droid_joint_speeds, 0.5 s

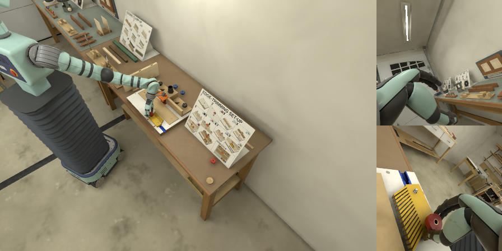R joints 38 25 86 42 -31 -114 155, 248 -625 65, 0 0 -100, -100 -4 0, 28, tips 10 19 104, 20 60 105, 6 60 105. L joints -30 18 46 106 102 -23 -35, 253 618 252, 78 14 -61, -46 -54 -71, 60, tips 12 -3 104, 18 -76 105, 4 -76 105. Torso joints 407. Base. Camera -479 -1295 1182, 54 28 -80, 46 -89 0

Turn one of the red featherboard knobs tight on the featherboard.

[0.00, 0.00, 0.00, 0.00, 0.00, 0.00, 0.01, 0.51, -0.007, -0.036, 0.006, 0.001, 0.026, 0.002, 0.001, 0.025, 0.003, 0.00, 0.00, 0.00, 0.00, 0.00, 0.00, 0.00, 0.25, 0.000, 0.000, 0.000, 0.000, 0.000, 0.000, 0.000, 0.000, 0.000, 0.000, 0.000, 0.000, 0.000]
